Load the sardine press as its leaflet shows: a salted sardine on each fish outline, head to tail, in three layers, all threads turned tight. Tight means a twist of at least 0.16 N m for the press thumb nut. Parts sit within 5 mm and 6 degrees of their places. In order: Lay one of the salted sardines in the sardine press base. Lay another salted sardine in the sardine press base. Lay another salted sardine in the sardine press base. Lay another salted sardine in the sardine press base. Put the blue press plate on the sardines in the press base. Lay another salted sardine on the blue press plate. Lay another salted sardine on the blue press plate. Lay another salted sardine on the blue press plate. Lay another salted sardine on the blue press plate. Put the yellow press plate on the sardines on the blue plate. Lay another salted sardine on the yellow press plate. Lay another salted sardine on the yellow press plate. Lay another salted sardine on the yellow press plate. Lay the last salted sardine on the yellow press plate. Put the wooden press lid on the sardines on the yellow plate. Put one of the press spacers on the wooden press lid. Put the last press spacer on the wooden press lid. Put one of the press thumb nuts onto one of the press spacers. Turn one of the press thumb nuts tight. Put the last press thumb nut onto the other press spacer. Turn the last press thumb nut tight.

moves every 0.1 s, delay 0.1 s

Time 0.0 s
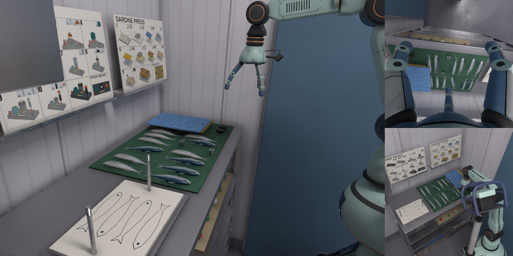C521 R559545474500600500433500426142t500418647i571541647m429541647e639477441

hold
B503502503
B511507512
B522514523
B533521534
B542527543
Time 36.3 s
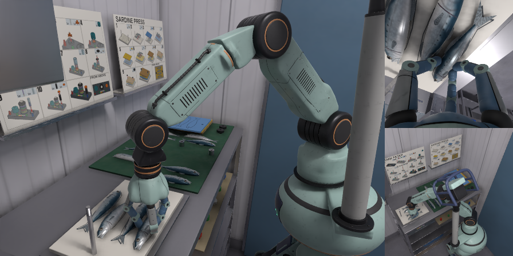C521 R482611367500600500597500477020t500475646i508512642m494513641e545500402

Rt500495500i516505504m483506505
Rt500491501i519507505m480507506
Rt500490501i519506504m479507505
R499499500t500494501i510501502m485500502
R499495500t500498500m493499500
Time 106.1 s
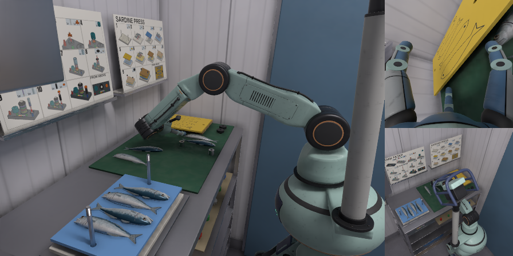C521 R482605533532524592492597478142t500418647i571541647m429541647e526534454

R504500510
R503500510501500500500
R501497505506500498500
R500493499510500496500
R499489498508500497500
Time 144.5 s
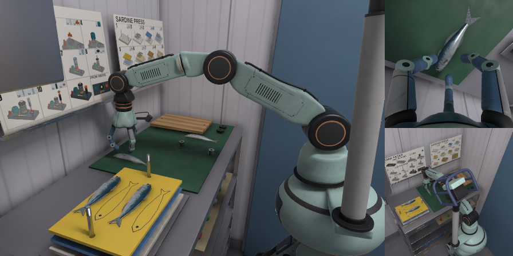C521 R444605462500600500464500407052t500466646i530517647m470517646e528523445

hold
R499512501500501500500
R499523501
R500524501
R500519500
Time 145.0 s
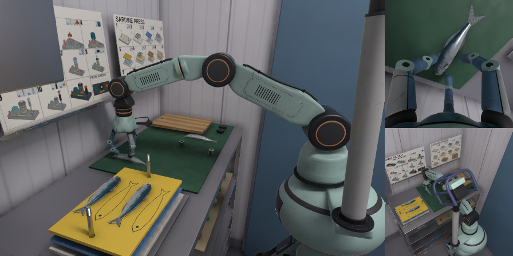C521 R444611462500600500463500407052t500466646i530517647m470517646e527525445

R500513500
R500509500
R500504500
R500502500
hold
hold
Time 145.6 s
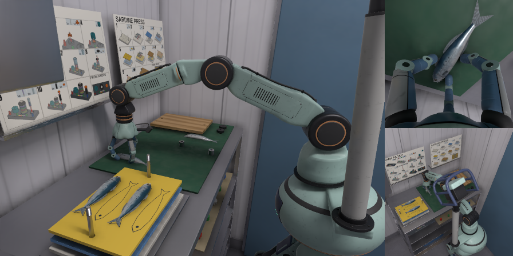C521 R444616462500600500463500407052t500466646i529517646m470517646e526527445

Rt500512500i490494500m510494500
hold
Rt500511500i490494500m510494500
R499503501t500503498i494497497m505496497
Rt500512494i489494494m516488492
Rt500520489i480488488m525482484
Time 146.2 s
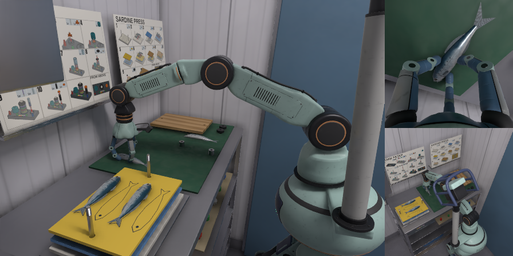C521 R444616462500600500463500407038t500473648i522513647m476516648e526527445

Rt500523489i480487489m525481484
Rt500523490i481486488m521484487
Rt500520492i488488492m510487493
Rt500521491i489488491m510486492
Rt500522490i488487490m510485491
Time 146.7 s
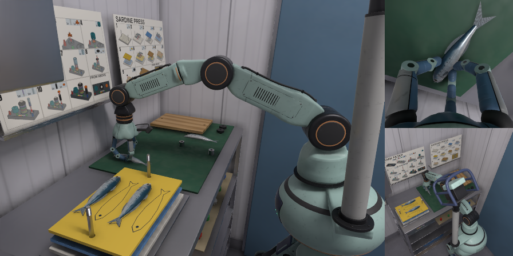C521 R444616462500600500463500407020t500476645i509512642m493513641e526527445

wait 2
R500488500
R501474497499499500500
R505465483500494500500t500516494i496490496m503489497
R511464468500488500500t500515494i497491497m502489497
R514462459500485499500
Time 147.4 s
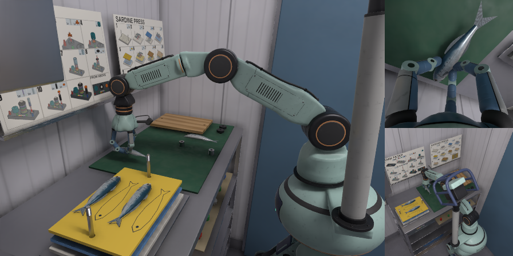C521 R446605457500600500469500405020t500475646i509512641m494513641e528522443

R515461456500484499500t500518493i494489495m505488495
R516461454500483499500t500520491i492488493m507486493
R517463453500483499500t500522490i489486491m510485491
R517465451500482499500i490487491
R517468451500481499500m509485491
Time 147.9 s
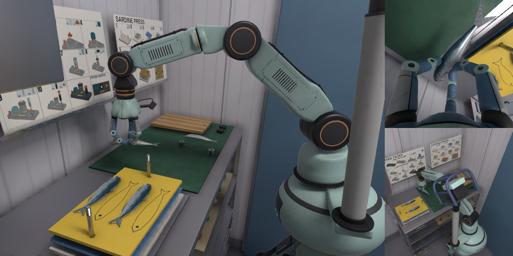C521 R454584433500600501500501400020t500475646i508512642m494513641e538504432

R519472449499481499500
R520477448499480499500
R521485446500478499500t500521490i491487492m508486492
R522494444500477499500
R522506445499475499500t500515494i497491497m502490497
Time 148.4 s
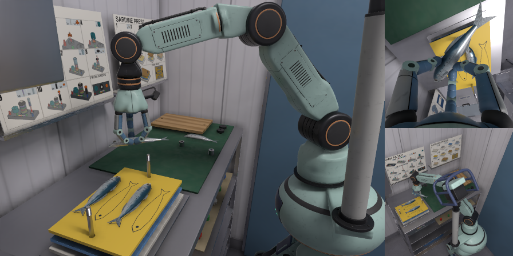C521 R466572404501600501538501408020t500475646i508512642m494513641e548493421

R522517447499472499500t500517493i496490495m503489495
R521525450499469500500t500519492i493489494m506487494
R520528453499468500500t500521490i491487492m508486492
R518528459499470500500
R516526465499473501500
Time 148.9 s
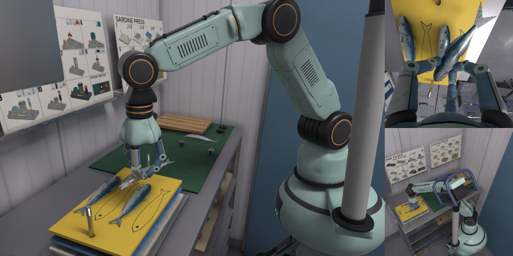C521 R477583377501600501581500441020t500475646i508512642m494513641e552492411

R512521473499479501500
R509514481499485500500
R505508490499491500500t500518492i494489494m505487494
Rt500515494i498491497m501490497
hold
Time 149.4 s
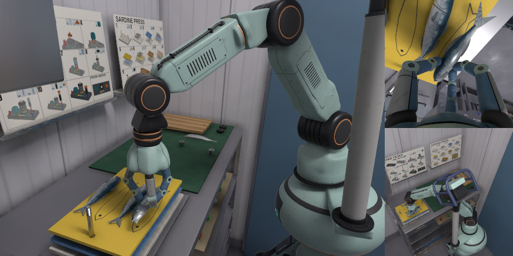C521 R482592366500600500595500468020t500475646i508512642m494513641e552493405

hold
R500500500
hold
R500504501500499500500
R498512503500497500500
R498515504500496500500
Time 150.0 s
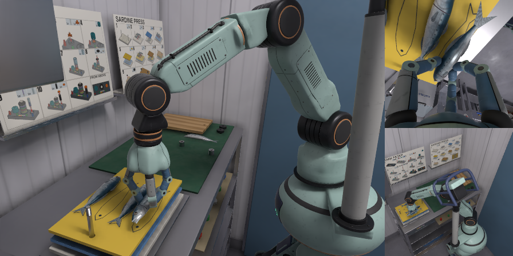C521 R482592366500600500595500469020t500475646i508512642m494513641e552493405

R499514502
R500509500
R500504500
hold
hold
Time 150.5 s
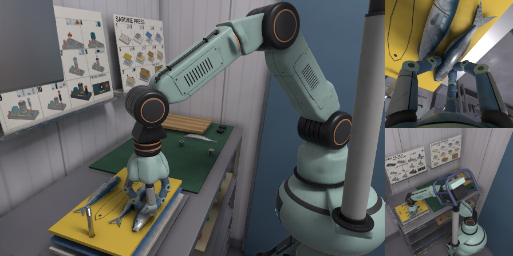C521 R482598367500600500596500472020t500475646i508512642m494513641e550495404

hold
R500501500t500513495i499495498m501495498
R500503500t500504498i507500502m493500502
Rt500495500i516505504m483506505
Rt500491501i519507505m480507506
Rt500490501i518506504m480507504
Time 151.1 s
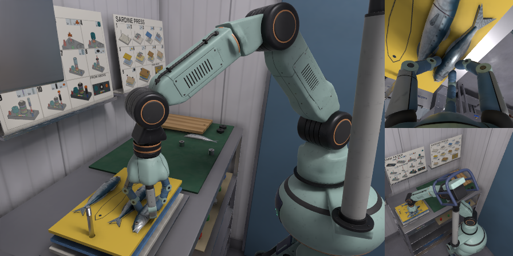C521 R482599367500600500596500472031t500473646i517515644m485516644e550495404

R500497500t500494501i510501502m487500502
R500484500t500498500m494497500
R502472503500502500500i501498500m499497500
R508472521501513500500
R515478540501525499500
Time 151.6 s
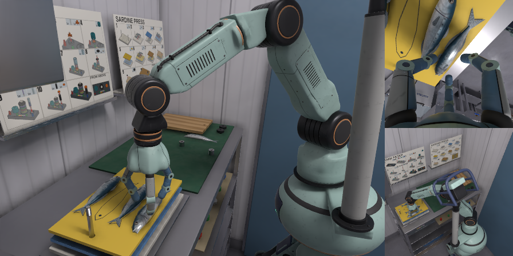C521 R482591368499600500595501469053t500466647i530517647m470517647e552493406

R519484553501531499500
R519488557502532500500
R518493558503530500500
R518497560503527499500
R516501563502525499500
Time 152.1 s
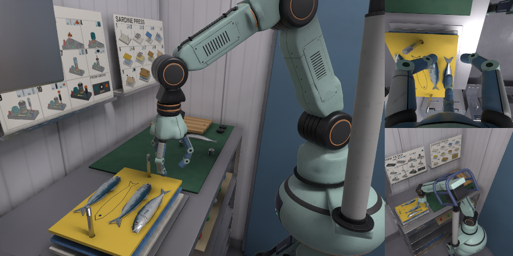C521 R491584395500600502568502427052t500466647i530517647m471517647e565482419

R514503562502522500500
R514505562503520500500
R513507562503519499500
R513509563503518500500
R512509561503517500500
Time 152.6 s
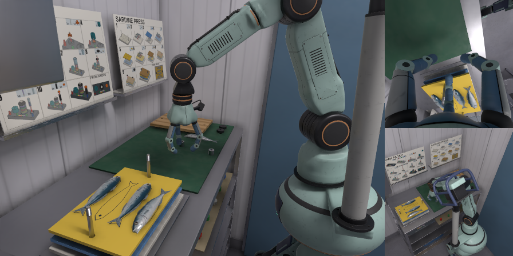C521 R499587432502600505529504404052t500466647i530517647m471517647e572478430

R512510562503516500500
R511511562503515500500
R511512563503515501500
R511512562503515501500
R512513563503515501500
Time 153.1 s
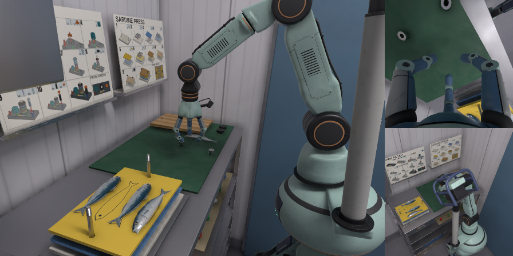C521 R506592466503600508499508400052t500466647i530517647m471517647e572479438

R511514562503514501500
R510515562503512500500
R511516561503511500500
R510517556503510501500
R509516549503509501500
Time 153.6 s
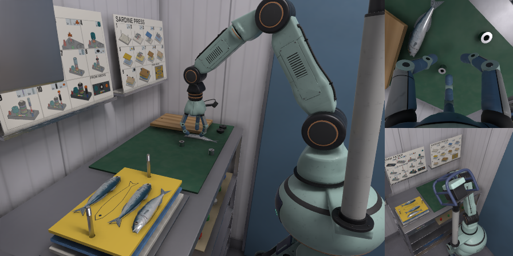C521 R512600499504599510475511404052t500466647i530517647m471517647e567485451

R507513540503507500500
R505510528502504500500
R502506515
R500502505
R500500501501500500500
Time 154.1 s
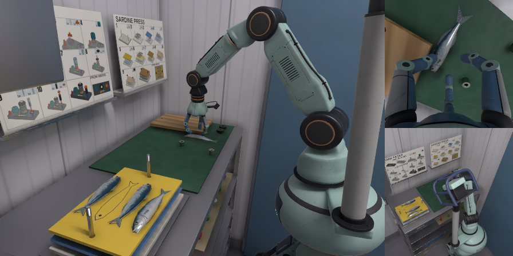C521 R514606515505599512467513407052t500466647i530517647m471517647e563490461

hold
R500502500
R501509501
R502516502500499500500
R502517502
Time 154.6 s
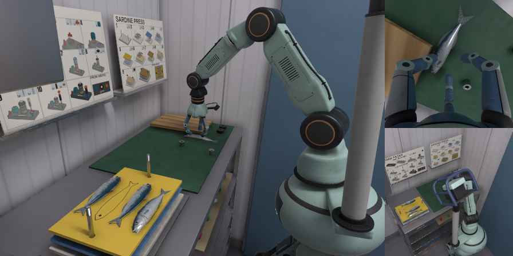C521 R515608515505599513467514407052t500466647i530517647m471517647e563491461

R501514501
R500509499
R499505498
R498502495
R497500491
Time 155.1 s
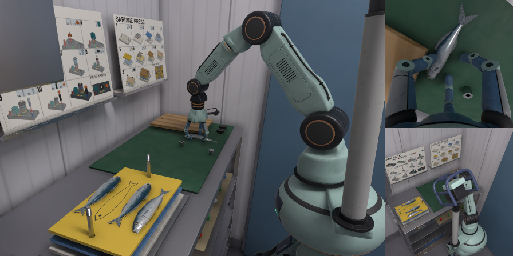C521 R515614515505599513467514406053t500465647i530517647m471517647e561493463

R496500488t500501500
R495501486
R495500486
R495500487t500502500
R495500487
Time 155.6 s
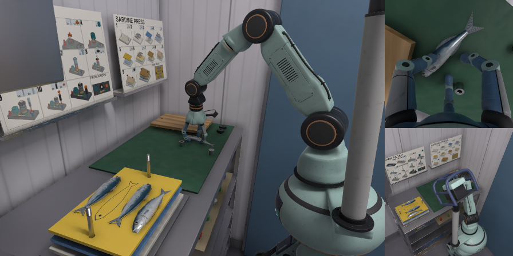C521 R513613508505599513467514407053t500465647i530517647m471517647e560492460

R495499487
R497492493
R500485500
R501484508496500502500t500499500
R500487513493500503500
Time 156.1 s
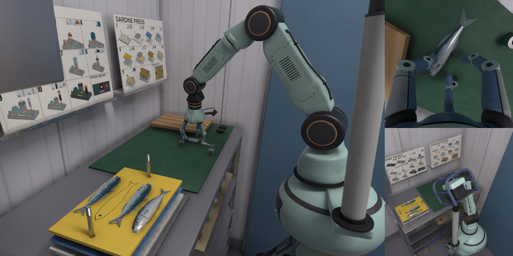C521 R511609505504599512467513406052t500467647i530517647m471517647e561490457

R500489516491500503500
R500489515491500503500
R500493509
hold
hold
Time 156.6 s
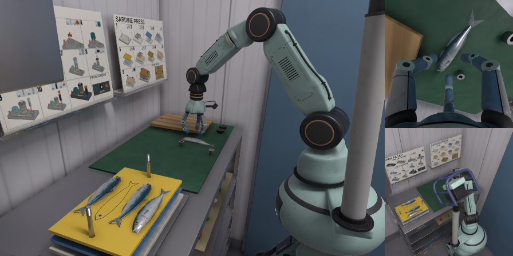C521 R511604511500600500467500406052t500466647i530517647m471517647e563491462

hold
R500500500
R499506499500501500500
R498518496500503500500
R498525496500503500500
R499522498
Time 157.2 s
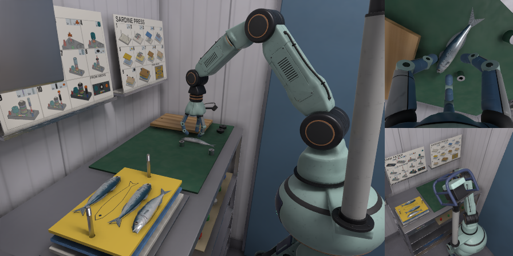C521 R511608510500600500465500406052t500466647i530517647m471517647e562492463

R500516500
R500510500
R500506500
R500503500
hold
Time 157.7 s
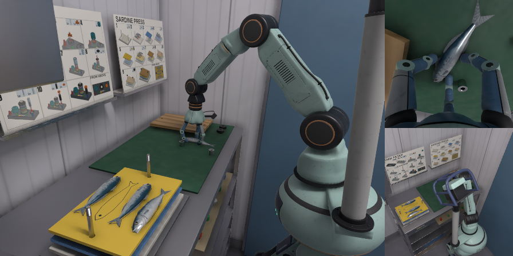C521 R510615510500600500464500407052t500466647i530517647m471517647e559495465

Ri499500500
hold
Rt500512500i489494500m511494500
R500503500
Rt500512500m511493500
Rt500504498i493496497m506496497
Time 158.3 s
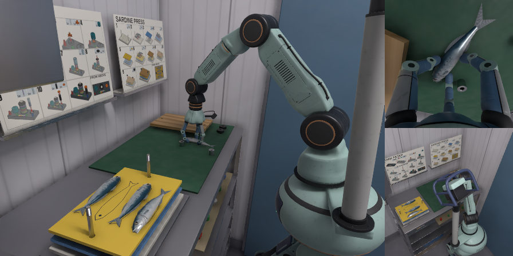C521 R511615509500600500464500407044t500473647i529516648m475515648e559495465

Rt500512494i485491492m517489491
Rt500518490i482489489m523484486
Rt500521489i481488489m525482484
Rt500521490i482487489m520484487
Rm513485491
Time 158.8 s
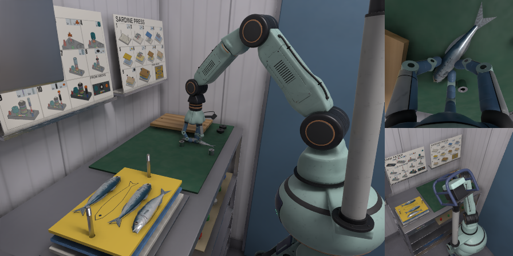C521 R510616510500600500464500407023t500476645i513512642m490514641e559496465

hold
Ri489488492
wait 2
R499487499
R497474496499498500500
R489469480500489500500t500514494i497491496m502489496
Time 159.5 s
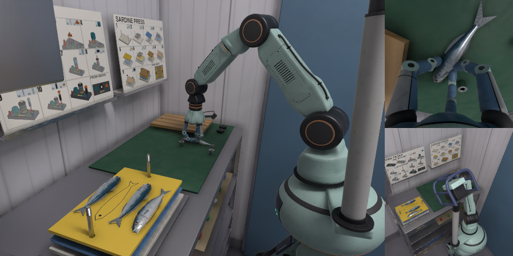C521 R510614510500600500464500407021t500476645i509513641m494513641e560495465

R479473463500479500500i498492497m501490497
R473473453500473500500
R471474450500471499500t500515494i497491496m502489496
R471477449499471499500t500517493i494489495m505488495
R471479449499471500500t500519491i492488493m507486493
